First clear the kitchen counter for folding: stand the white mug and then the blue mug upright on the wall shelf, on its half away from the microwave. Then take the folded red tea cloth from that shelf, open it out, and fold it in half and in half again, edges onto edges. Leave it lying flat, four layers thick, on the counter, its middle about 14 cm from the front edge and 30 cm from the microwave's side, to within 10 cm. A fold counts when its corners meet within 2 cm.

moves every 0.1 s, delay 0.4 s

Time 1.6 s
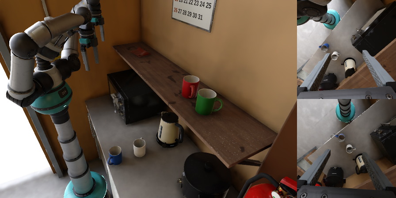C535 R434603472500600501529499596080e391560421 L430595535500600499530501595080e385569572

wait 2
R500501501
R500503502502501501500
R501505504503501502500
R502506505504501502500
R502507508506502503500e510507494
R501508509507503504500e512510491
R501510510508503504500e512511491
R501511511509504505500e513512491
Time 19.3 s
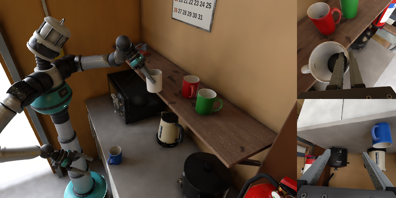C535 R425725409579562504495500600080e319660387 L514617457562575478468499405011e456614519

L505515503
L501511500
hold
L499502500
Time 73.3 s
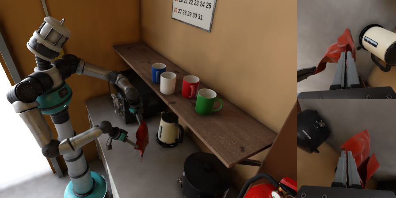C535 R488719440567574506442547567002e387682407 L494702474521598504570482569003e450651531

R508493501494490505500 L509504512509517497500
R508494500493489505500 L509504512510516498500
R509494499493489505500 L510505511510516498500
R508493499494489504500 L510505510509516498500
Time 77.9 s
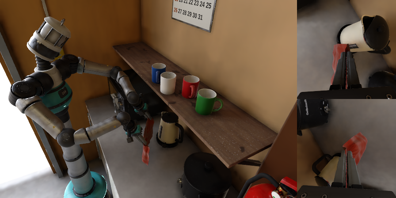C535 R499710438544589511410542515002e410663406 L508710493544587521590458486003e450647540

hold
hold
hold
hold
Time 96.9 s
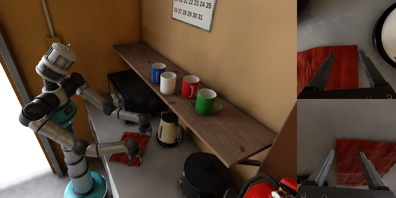C535 R484760449505595531404496526062e414697421 L501759504505595531596504474061e436704512

R502505500496500501500 L501503500495500502500
R503508501495500501500 L503506501491500503500
R502510500494500502500 L503509502488499503500
R502510499495500502500 L503509502489499503500
R501510500497500501500 L502510501492500502500
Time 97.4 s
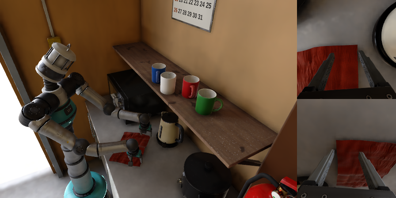C535 R484761448504596529404496526062e414696421 L502759504504596528596504474061e436704513

R501509500498500500500 L501509500496500501500
R501507499 L500508500
R501504500 L501505500
hold
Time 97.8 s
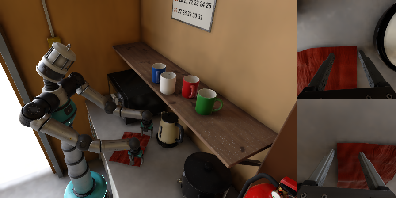C535 R485765449502598522404496527062e418693427 L503764504499599512596504473061e438702516

hold
hold
hold
hold
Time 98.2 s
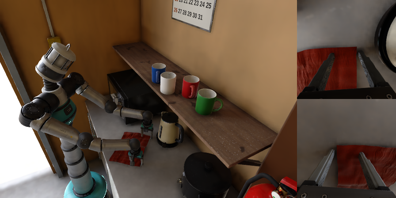C535 R485767448502598521404496527062e419692429 L503765504499599511596504474060e438702516

R501501500
hold
R502501500
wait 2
R501502500
R501503500
hold
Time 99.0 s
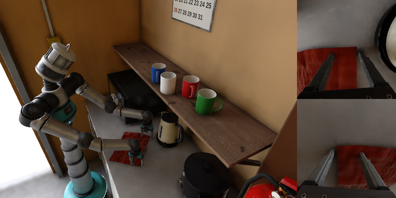C535 R485767448502598521404496527062e419692429 L503765504499599511596504474060e438702516

hold
R501503500500500500493 L500503500500500501494
R501503500500500500487 L500502500500500501488
L499502500500500501500
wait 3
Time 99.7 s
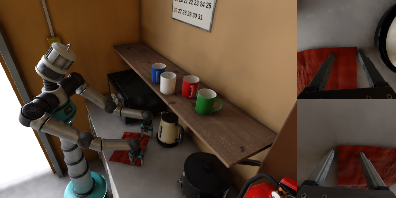C535 R485767448502598521404496527057e419691429 L504765504500599511596503473051e438702516

R499503499500499500493 L498501501501500501494
hold
L499501500
hold
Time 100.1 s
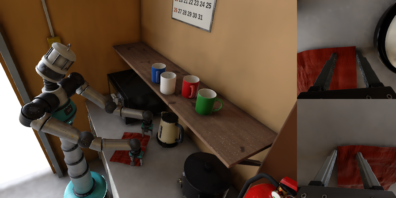C535 R485767448502598521404496527049e419691429 L504765504500599511596503473049e438702516

R500503499500501500495 L499501500500500501494
hold
R500503500499500499500
L500501500500500500500
R499503500500500500494 L500501500500500500494
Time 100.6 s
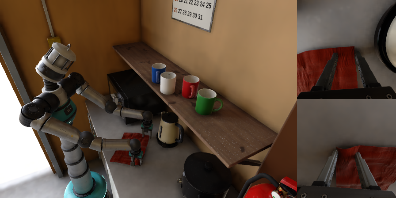C535 R485767448501598521404496526042e419691429 L503765504500599511596503474043e438702516

hold
R500503499
hold
R500503499500500500494 L500501500500500500493
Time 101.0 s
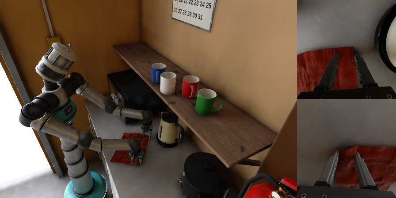C535 R485767448502598521404496526033e419691429 L503765504500599511596503474033e438702516

hold
hold
L500501500
R500503500499500499493 L500501500500500501494
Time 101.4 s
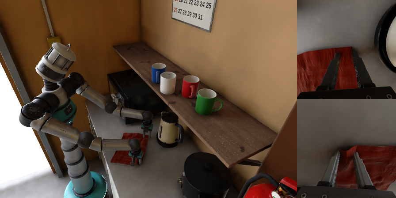C535 R485767448502598521404496527031e419691429 L503765504499599511596503474032e438702516

hold
L500501500500500500500
hold
R500503499500500500495 L500501500500500500494
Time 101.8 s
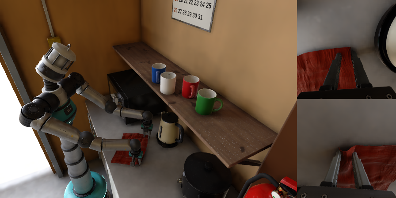C535 R485767448502598522404496526021e419691429 L503765504499599511596503474022e438702516

hold
hold
hold
R499503499500500500495 L501501500500500500495
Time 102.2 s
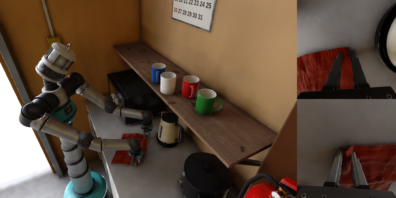C535 R485767448502598521404496526015e419692429 L503765504499599511596504474016e438702516

hold
hold
hold
R500503499500500500497 L500501500500500500497
hold
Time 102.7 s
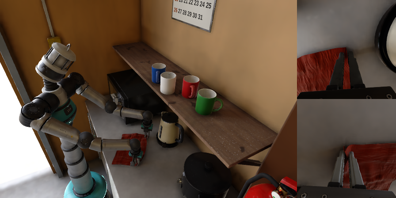C535 R485767448502598521404496526007e419692429 L503765504499599511596504474009e438702516

hold
hold
hold
L500502500500500500496
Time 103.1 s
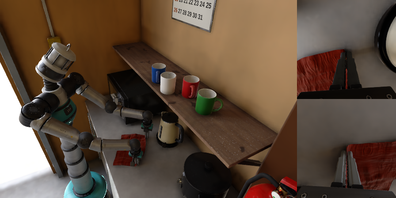C535 R485767448502598522404496526003e419692429 L503765504499599511596504474003e438702516

hold
L500501500500500500504
hold
hold
hold
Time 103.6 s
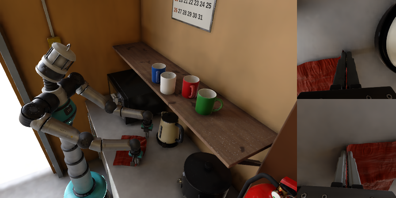C535 R485767448502598522404496526003e419692429 L503765504499599511596504474002e438702516

hold
R499498500499500500500 L501497501501500499495
R498493499498500500500 L501491501502500498500
R498487499498500499500 L500486501503500497500
R498484500498500498500 L499484501503500497500
R498485500498500498500 L500486501503500498500
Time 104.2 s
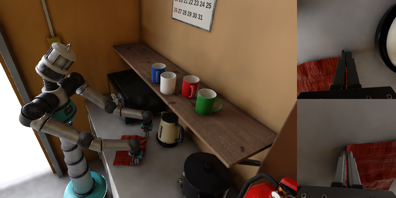C535 R485767448502598521404496526003e419692429 L503765504499599511596504474002e438702516

R499488500498500499500 L500489501503500498500
R500493500 L500493500
R500497500
hold
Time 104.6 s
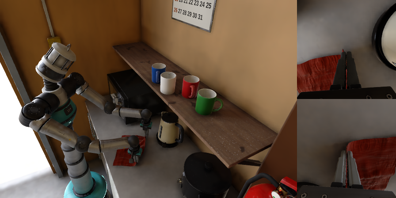C535 R485761448504598518404499526003e416695425 L503759505503599515596501474002e436704517

hold
hold
hold
hold
R500499501
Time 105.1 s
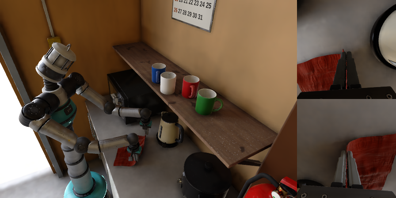C535 R484759448505598517404500526003e415695423 L503757505505598517596500474002e436705517

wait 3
R497498500500499499500 L496495500499499499500
R493494500499498497500 L491488500498499498500
R488491499498497494500 L485483501498498497500
R484490499497496492500 L482481500497497496500
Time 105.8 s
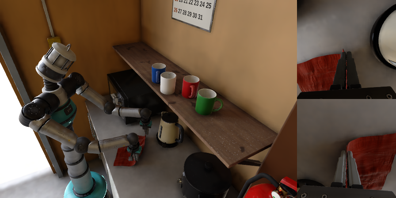C535 R484759448505598517404500526003e415695424 L503757505505598517596500474002e436705517

R482491499497495489500 L479482500497496495500
R482492500497495488500 L477484500496496494500
R483494500498496487500 L475488500496496492500
R484496501498496487500 L475491500496496491500
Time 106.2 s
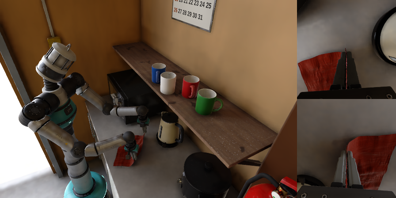C535 R480755448512598514403509522003e409702417 L497750505509599514597494477002e430710520

R483499500498496487500 L474494500496497490500
R484501500498497486500 L474497500496497489500e461518506
R485503500498497486500 L474502500496497489500
R486504500498497486500 L474505499496498489500
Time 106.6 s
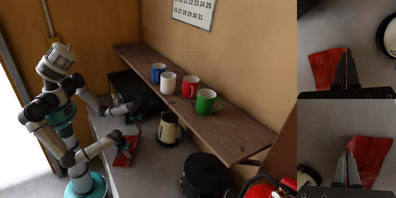C535 R474753447528595512405526516003e399708411 L488745505518598509597484482002e422716523

R486506500498498486500 L475508500496499488500
R486507500498499486500 L476510500496499488500
R487507500499500487500 L477512500497500489500
R490507500499500489500 L478514500497501489500
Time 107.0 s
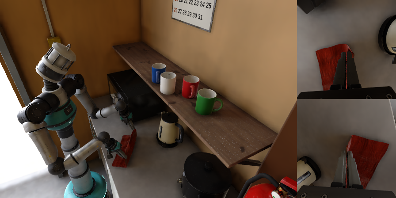C535 R467753447547588510412546511003e385713404 L476745505534594504594467488002e405724526

R493506500499500492500 L482512500498501491500
R495504501499500495500 L487508500498501493500
R497502501 L494505500
R499500500500500499500
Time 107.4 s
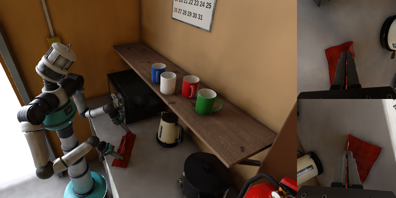C535 R461756447563577508422563509003e371716401 L466749505549587499587451491002e384727532

hold
hold
hold
L500500500
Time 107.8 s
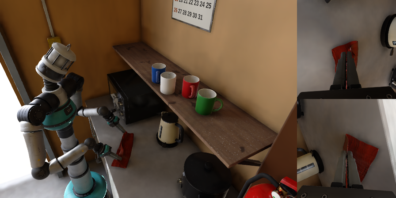C535 R459758447568573507427568508003e365717401 L461753505556583496582444492002e370725537

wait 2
R499502500500501499500 L497504498500500498500e490499498
R498504499500502498500 L495509497499501496500e483497500
R496505498499503497500 L492512496498501496500
R496506498499504497500 L492513496498501496500
R495508499500504497500 L493514496499501497500
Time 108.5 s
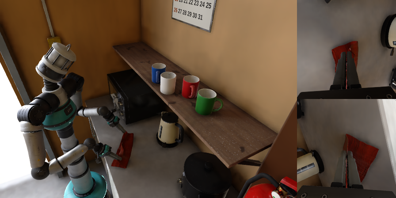C535 R459758447568573507427568508003e365717401 L461753505556583497583444492002e370725537

R494508499500503498500 L494514496
R495507499 L496511497
R497506499500500500527 L497509498500500500516
L498505500
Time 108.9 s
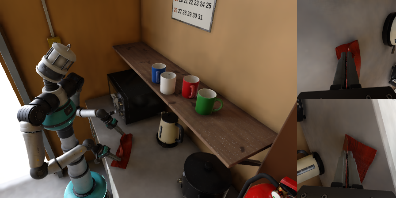C535 R458760446571570503430571511003e360719403 L458758503561579494579439492002e361722538

R499500500 L499501500
R500497500
R500496500 L501499500
hold
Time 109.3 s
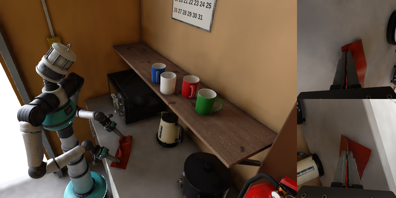C535 R456763446572569502431572512005e358720404 L456762502561579494578438492005e359722538

R499498500 L500499500
R494496501 L496497501
R488493502 L492495501
R482491503 L489492501
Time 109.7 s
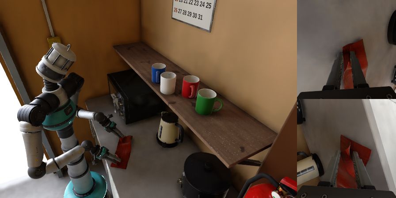C535 R456762446572569502431572512030e358719403 L456763502561579494578439492018e359722538

R479489503500500500506 L488489501500500501506
R482482503501501504500 L494481501500500505500
R488476503501501510511 L502474501501500509507
R496473502502500514500 L508472502501499510500
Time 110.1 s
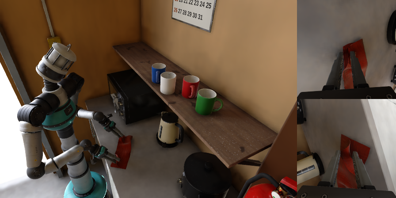C535 R452760446572569502431572512030e355719402 L454761503561579494578438492018e357721539

R502473501502500516505 L508475501501499509500
R503478501502500514500 L505481500500500507500
R502485501501500509500 L503488501500500504500
R500492500501500504500 L502495501
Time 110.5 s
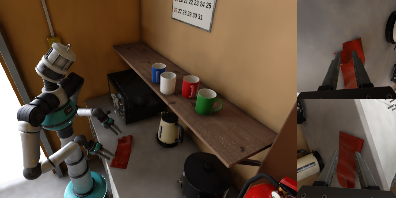C535 R445751448565576502425565513047e358718401 L452752503554584495583445491029e365724536

hold
R500500500
hold
R501501500500500501500 L499501500500500501500
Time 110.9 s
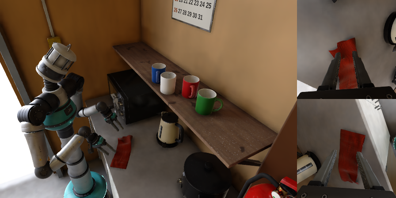C535 R446743448552585505415551515050e369718403 L454745504547588495588453491029e374726533

R502504500501500503500 L498503499500500503500
R504507500502500506500 L498506498501500506500
R507513500504499510500 L496512496501500511500
R509518500505499513500 L494515495501500516500e519503484
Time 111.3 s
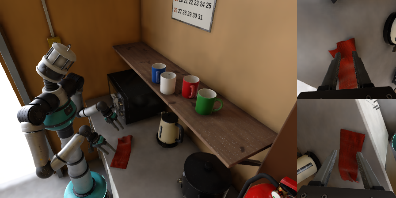C535 R446743448551586505415550515050e369718403 L454745504547588495588453491029e374726533

R508517500505500513500 L494513496501500515500
R506513500505500511500 L494511496501500512500
R505511500504500509500 L496509495501500510500e522499514
R506513500504500510500 L497510495501500510500e537492543
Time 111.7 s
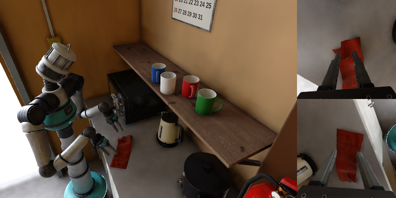C535 R448747448541591510409539516050e373718404 L453749503535593496593464490029e377727531

R509517500505499514500 L496514499501500511500e539488546
R510519501506499514500 L494517500501499511500e526491526
R507518500505500511500 L495516498500499508500e510496509
R503517499503500508500 L497514498
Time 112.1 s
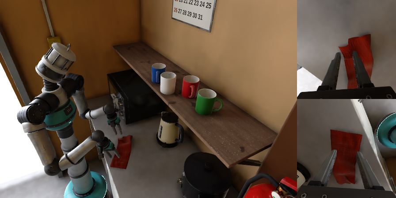C535 R451753448526595517404523519050e379717406 L451753500518598498598482489029e386727529

R502515500502500504500 L499514500500501501500
R501514500 L500513501
R500511500 L500511500
R500508500 L500508500
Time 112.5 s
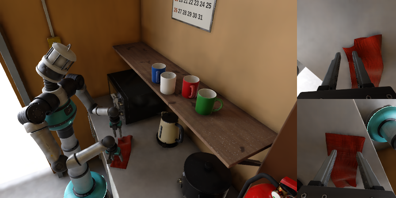C535 R454761449507597524402503519050e387715409 L449760500505600500599495490029e397724542

hold
L500501500
hold
hold
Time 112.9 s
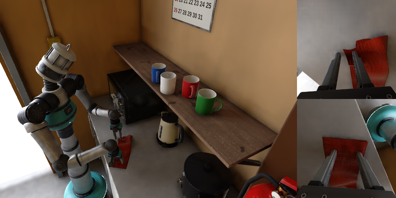C535 R455766449505596526402500519050e388715411 L449765500504600500599496489029e396724542

hold
L500501500
L500502500
L500502500
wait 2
R500501500 L500502500500500500494
R500502500 L500502500500500500489
hold
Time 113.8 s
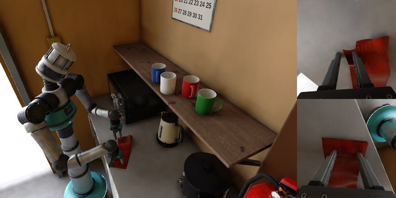C535 R454767449505597526402500519050e388715411 L449766500505600500599495490029e396724543

L499502500500500501497
L499502500500500501493
hold
hold
L500502500
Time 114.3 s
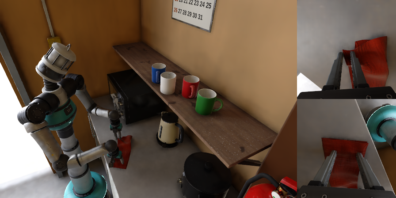C535 R454767449505596526402500519050e388715411 L449766500505600499599495490019e395724543

L500502500500500500496
hold
hold
hold
L500502500500500501497
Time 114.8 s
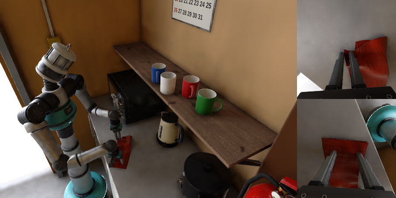C535 R454767449505596526402500519050e388715411 L449766500505600499599495490013e396724543

hold
hold
hold
hold
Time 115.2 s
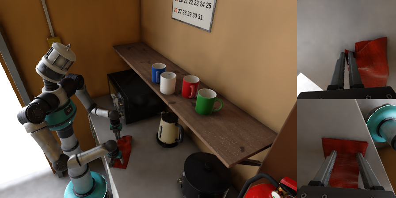C535 R454767449505596526402500519050e388715411 L449766500505600499599495490005e395724543

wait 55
L501500500
L502496500
L504491500500500498500
L506488501500500495500
L507489502500500494500
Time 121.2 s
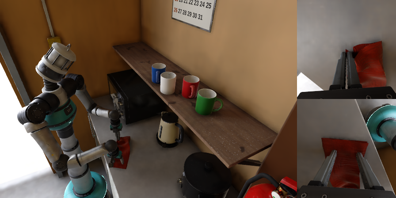C535 R455767449505596526402500519050e388715411 L449766500504600499599496490003e396724543

L507491502499500494500
L505494501499500496500
L502497500500500498500
L501499500
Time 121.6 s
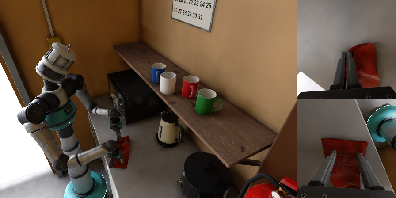C535 R455767449505596526402500519050e388715411 L451762500510600499599490490002e396723543

hold
hold
hold
L502498500501500498500
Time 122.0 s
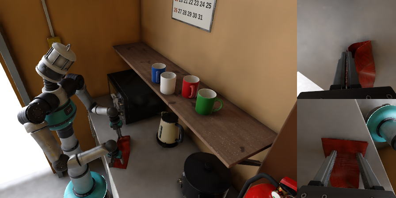C535 R455767449505596526402500519050e388715411 L452760501514599499598486490002e396723544

L503495501502499496500
L506490501504499492500
L509487501506498489500
L513485500506498488500
L515485499506498488500
L515485497506498489500
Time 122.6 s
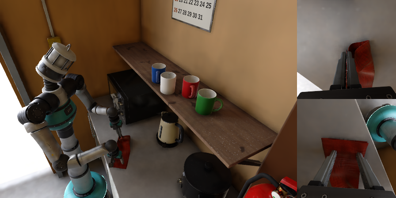C535 R455767449505596526402500519050e388715411 L453758501518598501598482490002e396723545

L514487496506498490500
L512490497504498492500
L509493498502499494500
hold
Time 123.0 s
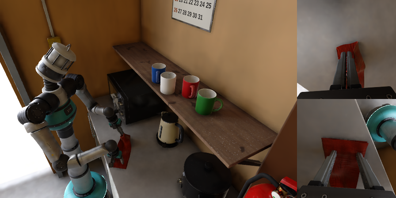C535 R455767449505596526402500519050e388715411 L458753501533594509594468491002e398723544

L501499499501500499500
L500500500
hold
hold
